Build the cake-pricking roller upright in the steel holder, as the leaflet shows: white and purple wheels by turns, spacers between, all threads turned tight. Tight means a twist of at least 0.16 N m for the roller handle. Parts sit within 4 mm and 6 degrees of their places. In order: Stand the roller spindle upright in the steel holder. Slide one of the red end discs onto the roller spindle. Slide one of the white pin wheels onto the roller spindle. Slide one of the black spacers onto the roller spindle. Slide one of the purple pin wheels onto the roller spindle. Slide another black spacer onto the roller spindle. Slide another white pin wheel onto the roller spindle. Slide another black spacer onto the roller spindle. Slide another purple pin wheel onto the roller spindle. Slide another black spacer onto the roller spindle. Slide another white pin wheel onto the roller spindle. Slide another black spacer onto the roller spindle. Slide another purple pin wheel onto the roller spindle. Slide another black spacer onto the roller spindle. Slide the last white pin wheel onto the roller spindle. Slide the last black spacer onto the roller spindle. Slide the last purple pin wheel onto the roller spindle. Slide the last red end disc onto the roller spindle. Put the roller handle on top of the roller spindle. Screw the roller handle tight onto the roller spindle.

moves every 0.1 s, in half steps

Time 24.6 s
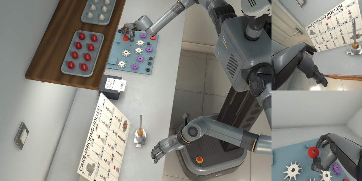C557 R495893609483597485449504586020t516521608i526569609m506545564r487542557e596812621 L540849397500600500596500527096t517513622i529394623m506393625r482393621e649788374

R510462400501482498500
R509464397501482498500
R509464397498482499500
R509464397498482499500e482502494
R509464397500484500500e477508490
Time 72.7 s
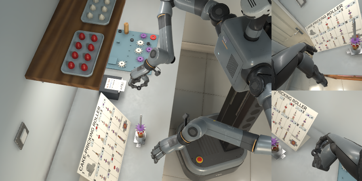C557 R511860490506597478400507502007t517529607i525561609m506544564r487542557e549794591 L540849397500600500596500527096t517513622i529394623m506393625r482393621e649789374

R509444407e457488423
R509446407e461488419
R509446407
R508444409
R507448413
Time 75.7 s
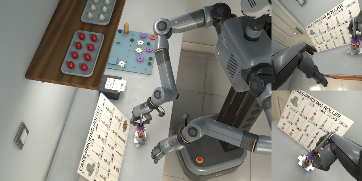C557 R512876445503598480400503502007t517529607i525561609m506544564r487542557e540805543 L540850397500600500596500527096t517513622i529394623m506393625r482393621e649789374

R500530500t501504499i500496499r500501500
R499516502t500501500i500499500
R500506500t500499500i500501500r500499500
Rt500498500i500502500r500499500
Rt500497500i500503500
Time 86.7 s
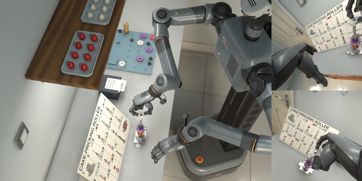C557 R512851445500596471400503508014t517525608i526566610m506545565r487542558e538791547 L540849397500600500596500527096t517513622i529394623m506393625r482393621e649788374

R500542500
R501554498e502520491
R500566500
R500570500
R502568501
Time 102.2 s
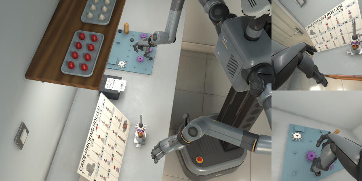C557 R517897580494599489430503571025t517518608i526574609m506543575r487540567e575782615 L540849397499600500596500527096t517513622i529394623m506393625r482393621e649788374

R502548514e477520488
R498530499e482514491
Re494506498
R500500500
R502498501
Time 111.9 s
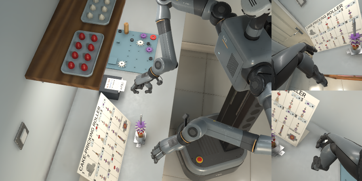C557 R515874495504598481401507515017t517523607i526569609m506544575r487540567e544787583 L540850397500600500596500527096t517513622i529394623m506393625r482393621e649788374

R505522604504510501500e539494571
R505524604503508502500e545494566
R505524604502508501500e550490567
R505524604503508500500e552488561
R505524604503508500500e552484554
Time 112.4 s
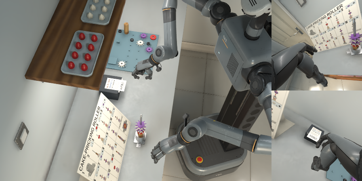C557 R517880523502599483403506523018t517523607i526570609m506544575r487540567e557785601 L540849397500600500596500527096t517513622i529394623m506393625r482393621e649788374

R508524603503508500500
R508522603502510501500
R512522604502510501500
R519522602503508500500
R526522599504508501500
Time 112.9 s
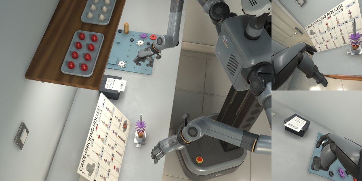C557 R520886551501599485405505531018t517523607i526570609m506544575r487540567e573780614 L540849397500600500596500527096t517513622i529394623m506393625r482393621e649788374

R533522597503508502500
R540522597502508501500
R544522595502508501500
R541530585502508501500
R531546566501506498500
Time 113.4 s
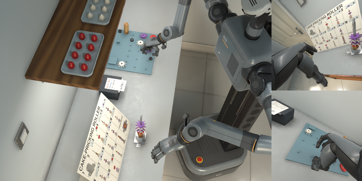C557 R530893577498599487408503538018t517523607i526570609m506544575r487540567e586775620 L540849397500600500596500527096t517513622i529394623m506393625r482393621e649788374

R519554542501504498500
R507550518
R500536503
R498516499
hold
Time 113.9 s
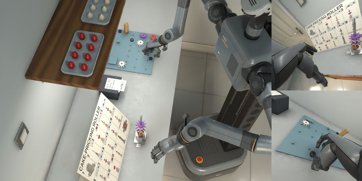C557 R533904582499599488408504540018t517523607i526570609m506544575r487540567e583781619 L540849397500600500596500527096t517513622i529394623m506393625r482393621e649788374

hold
hold
R497514500
R496528502
R497532500
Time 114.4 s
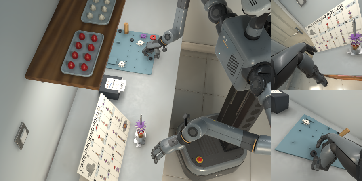C557 R533906582499599488408504540018t517523607i526570609m506544575r487540567e581783619 L540849397500600500596500527096t517513622i529394623m506393625r482393621e649788374

R498526499t500503500i500498500
R500516500t500505500i500495500
R502508501
Ri500495500
Rt500502500i500495500
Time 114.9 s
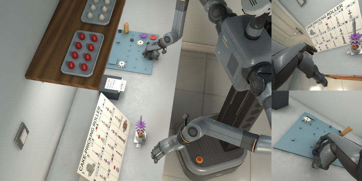C557 R532910582499599488408504540011t517527607i526565609m506544575r487540567e579786618 L540849397500600500596500527096t517513622i529394623m506393625r482393621e649788374

R500500500i500495500
Rt500498500i500499500
Rt500501499i500498499m500500498r500500498
Rt501503498m500500497r500500497
Rt501502499i500499499m500500497r500500497
Rt500502500i500498500m500500497r500500497
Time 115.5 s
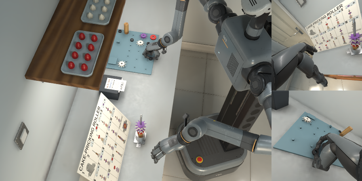C557 R532910582499599488408504540009t518528607i525562609m506544572r487540564e579786618 L540849397500600500596500527096t517513622i529394623m506393625r482393621e649788374

R500498500i500497499m500500497r500500497
R500488500m500500497r500501498
R500476500
R500458500
R498444493
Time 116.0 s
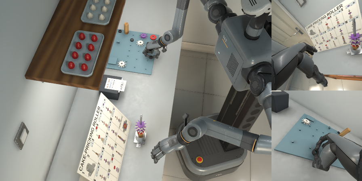C557 R532905582499599488408504540009t517528608i525562609m506544569r487541561e582782619 L540849397500600500596500527096t517513622i529394623m506393625r482393621e649788374

R485438466
R469442437500498500500
R459452417
R457462411500498500500
R457464411500496500500
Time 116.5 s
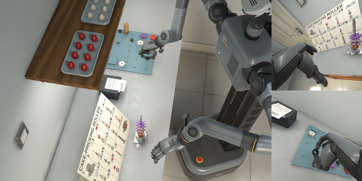C557 R524891566499599488408504539009t517528608i525562609m506544569r487541561e580780617 L540849397500600500596500527096t517513622i529394623m506393625r482393621e649788374

R457462411
R459462407500498500500
R465462406500498500500
R469460407500496500500
R473458405e445508457
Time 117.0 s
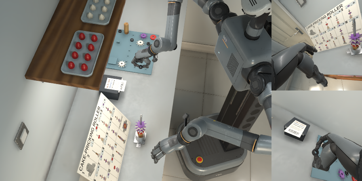C557 R514881541499599488407504536009t517528608i525562609m506544569r487541561e566785610 L540849397500600500596500527096t517513622i529394623m506393625r482393621e649788374

R479458404500498500500e443506450
R485456404500498500500e445502449
R490454403500496500500e447498443
R496456405500496500500
R503454405
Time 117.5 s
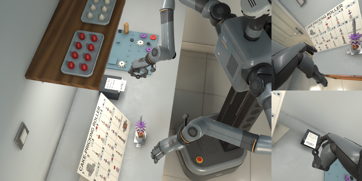C557 R510869515500599488406504533009t517528608i525562609m506544569r487541561e552785595 L540849397500600500596500527096t517513622i529394623m506393625r482393621e649788374

R507454403500498500500
R510454403500496500500e460496430
R513456405500496500500e465490424
R515454404499496502500e469490424
R513454405499496502500e474488421
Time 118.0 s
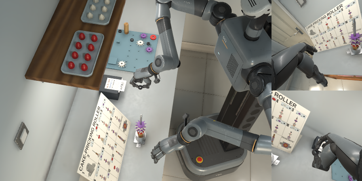C557 R513857488499599488405503531009t517528608i525562609m506544569r487541561e541784575 L540850397500600500596500527096t517513622i529394623m506393625r482393621e649788374

R515454406498496499500t501503499i500497499r500500499
R513452405m500500499
R514456408500496500500
R513458410i500496499m500500499r500500499
R504470421500498500500t501504499m500500498e500488423
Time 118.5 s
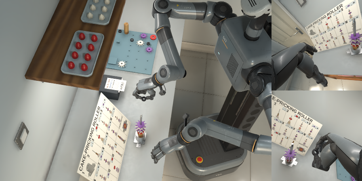C557 R516845463500599488404504528008t517528608i525562609m506544568r487541560e537782552 L540849397500600500596500527096t517513622i529394623m506393625r482393621e649788374

R497482430i500495498r500501498
R492492447m500501498r500501498
R490498460i500496498
R493500480m500500499r500500499
R498500493t501502499i500498499r500500501
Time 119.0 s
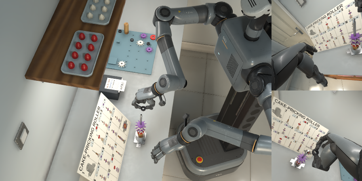C557 R515843449500599488404504527009t517528608i525562609m506545565r487542558e538781540 L540849397500600500596500527096t517513622i529394623m506393625r482393621e649788374

Rm500499502r500499502
hold
R498502499m500500503r500499502
R492504487498500499500
R489506474497500498500
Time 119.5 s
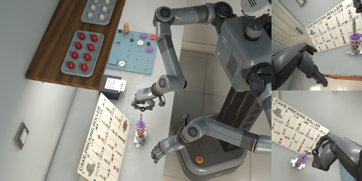C557 R514843448500599487404504527009t517528608i525562609m506544568r487541561e539782539 L540849397500600500596500527096t517513622i529394623m506393625r482393621e649788374

R491512476
R495520486498500499500
R498524496
R500524500
R500526500
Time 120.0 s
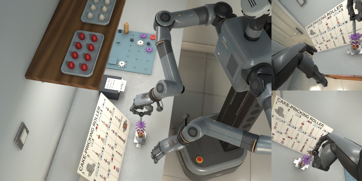C557 R513848445502599486404505527009t517528608i525562609m506544568r487541561e539785535 L540849397500600500596500527096t517513622i529394623m506393625r482393621e649788374

R500526500e500506497
R500530500
R500534500496500499500
R502544501493500500500
R500554503490500500500
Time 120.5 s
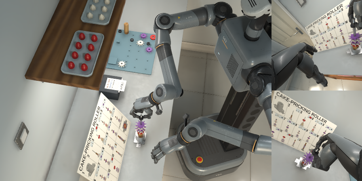C557 R513857444502599484404506527009t517528608i525562609m506544568r487541561e539790536 L540849397500600500596500527096t517513622i529394623m506393625r482393621e649788374

R499560502
R499558502494500501500e502526504
R501544498
R503528500
R502516501t500501500i500499500
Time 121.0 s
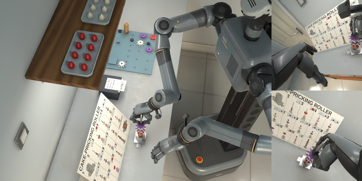C557 R513870444502598479404507527009t517528608i525562609m506544568r487541561e540796536 L540849397500600500596500527096t517513622i529394623m506393625r482393621e649788374

Rt500499500i500501500
Rt500498500
Rt500498500i500502500
R500500500t500497500i500503500
Rt500495500i501507500m500500501r500500501
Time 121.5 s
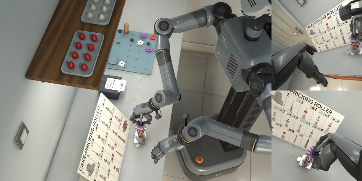C557 R513871444502598479404507527013t517525608i526564609m506544568r487541561e540797536 L540849397500600500596500527096t517513622i529394623m506393625r482393621e649788374

Rt500497500m500500504r500499503
Rt500499500m500500505r500499504
Rm500500504r500500504
Rr500500503
Ri500499500m500500502
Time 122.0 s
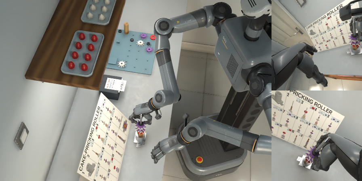C557 R513871445502598479404507527018t517523608i526570609m506544574r487540566e540797536 L540849397500600500596500527096t517513622i529394623m506393625r482393621e649788374

R500494503
R503480512
R507472530
R515478556
R517490580t500496500i500504500e491480576
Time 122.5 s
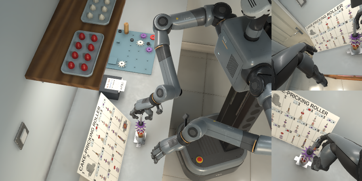C557 R515867451502598479404507527018t517523608i526569609m506544575r487540566e538794543 L540850396500600500596500527096t517513622i529394623m506393625r482393621e649788374

R510500597500504500500t500495500i500505500e495484584
R501506603501506498500e501490586
R494514605503508500500e507492588
R488518606503510500500e512490584
R484520608503510500500e518492583
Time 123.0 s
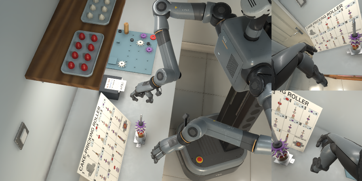C557 R514869478500598480406507533025t517518608i526574610m506544575r487540566e539791566 L540850397500600500596500527096t517513622i529394623m506393625r482393621e649788374

R484520608503510500500e523490582
R487520608503510500500
R487520608503510500500
R486518609503510500500
R488518606503510500500e541484568
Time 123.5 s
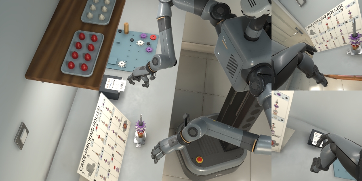C557 R510874508499598482409507541025t517518608i526574610m506544575r487540566e548789589 L540849397500600500596500527096t517513622i529394623m506393625r482393621e649788374

R491520608503510500500e545482566
R493518607502508501500e549480561
R496518609502510501500
R500518607503510500500
R503520607503510500500
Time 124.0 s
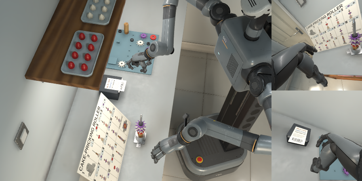C557 R509879537497599484413506549025t517518608i526574610m506544575r487540566e561784605 L540849397500600500596500527096t517513622i529394623m506393625r482393621e649788374

R503518610503510500500
R507518608502508501500
R511518608502508501500
R514518608503510500500
R513516610503510500500
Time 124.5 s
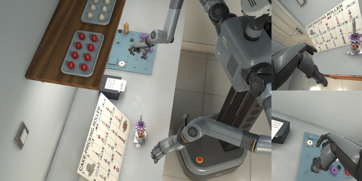C557 R511884567496599486418505557025t517518608i526574610m506544575r487540566e577779616 L540849397500600500596500527096t517513622i529394623m506393625r482393621e649788374

R513516607502510501500
R513518607502510501500
R514518608503508500500
R514518608503508500500
R514518608502510501500
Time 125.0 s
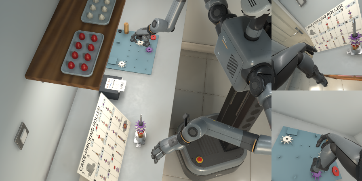C557 R515889596495599488423503563025t517518608i526574610m506544575r487540566e588774620 L540849397500600500596500527096t517513622i529394623m506393625r482393621e649788374

R513524600500510500500
R510538580500508500500
R507550555
R502552527
R501538506e476520495
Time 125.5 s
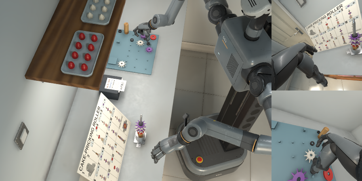C557 R518900615494599488426503568025t517518608i526574610m506544575r487540566e587777620 L540849397500600500596500527096t517513622i529394623m506393625r482393621e649788374

R500518497
hold
hold
R502500501
R499506502
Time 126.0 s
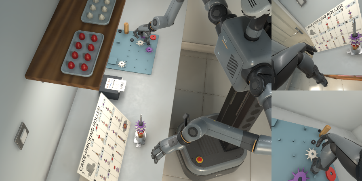C557 R518902615494599489426503568025t517518608i526574610m506544575r487540566e585779619 L540849397500600500596500527096t517513622i529394623m506393625r482393621e649788374

R497520500
R497530500
R499532502
R497524500t500505500i499495500
R500514500
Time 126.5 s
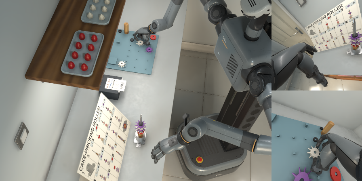C557 R517909615494599489426503568023t517519608i526573610m506544575r487540566e581784618 L540849397500600500596500527096t517513622i529394623m506393625r482393621e649788374

Ri499494500
Ri499495500
Rt500502500i500495500
Rt500502500i500495500
Rt500503500i500500499
Rt500499500i500499500
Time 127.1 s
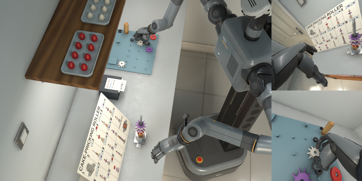C557 R517909615494599489426503568015t517524608i526567609m506544575r487540566e581784618 L540849397500600500596500527096t517513622i529394623m506393625r482393621e649788374

Rt500502499i500497499m500500498r500500499
Rt500502499i499495498m500500497r500500497
Rt500503499m500500497
R500500500m500500497r500500497
R500490500m500500497r500500497
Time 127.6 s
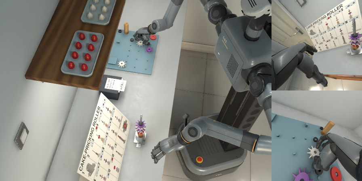C557 R517908615494599489426503568014t517525608i526566609m506544571r487540563e581784618 L540849397500600500596500527096t517513622i529394623m506393625r482393621e649788374

R501472498m500500497r500500497
R501450498
R499440484500498500500m500500497r500501498
R490440453500494500500
R483446425501490498500
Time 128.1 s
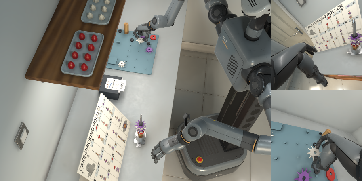C557 R516895608494599489424503565014t517525608i526566609m506544567r487541559e587776620 L540849397499600500596500527096t517513622i529394623m506393625r482393621e649788374

R478456409501488498500t501502499m500500498r500501498
R477464403500486500500
R479466402500486500500
R480466400500488500500
R478464399500488500500
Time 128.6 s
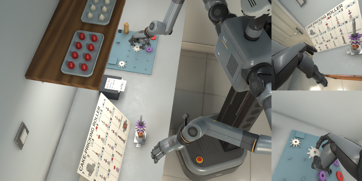C557 R510885582496599489417503556014t517525608i526566609m506544565r487542558e584776618 L540849397500600500596500527096t517513622i529394623m506393625r482393621e649788374

R479466402500488500500
R477466400500488500500
R479464402500486500500e457506478
R480464403500486500500
R483464402500488500500
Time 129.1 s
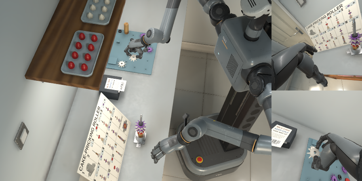C557 R504875555497599488411503545014t517525608i526566609m506544565r487542558e573778613 L540849397500600500596500527096t517513622i529394623m506393625r482393621e649788374

R489464402500488500500
R491464398500486500500
R495464399500486500500
R500462400500486500500e453500460
R504462401497486500500e455496454
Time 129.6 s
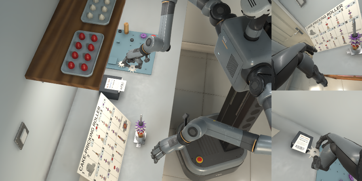C557 R502865528499599488406503534014t517525608i526566609m506544565r487542558e560780604 L540849397500600500596500527096t517513622i529394623m506393625r482393621e649788374

R507462400497488500500e454496448
R511462401500488500500
R515462404500486500500
R519462402500486500500
R519462402500486500500e462492437
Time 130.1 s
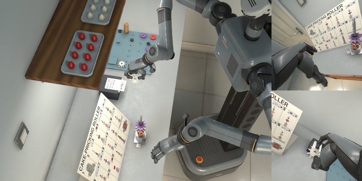C557 R506855501500599488402503522014t518525608i526566609m506544565r487542558e548780589 L540849397500600500596500527096t517513622i529394623m506393625r482393621e649788374

R519462402500486500500e465486429
R519462402500486500500
R520462400498486499500
R520460403498486499500
R519462407500486500500e482490427
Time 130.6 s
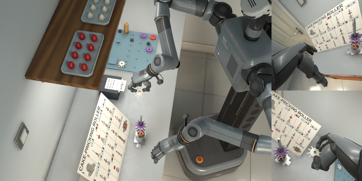C557 R511845474502599488400503509014t518525608i526566609m506544565r487542558e540778570 L540849397500600500596500527096t517513622i529394623m506393625r482393621e649788374

R516468412499488502500e487488423
R511478418499492502500
R506490432500496500500
R501496448
R499500464
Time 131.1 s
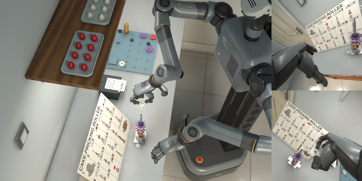C557 R513841455502599489400503504014t518525608i526566609m506544565r487542558e538777552 L540850396500600500596500527096t517513622i529394623m506393625r482393621e649788374

R499500484
hold
hold
R500500500
R499500494497500500500
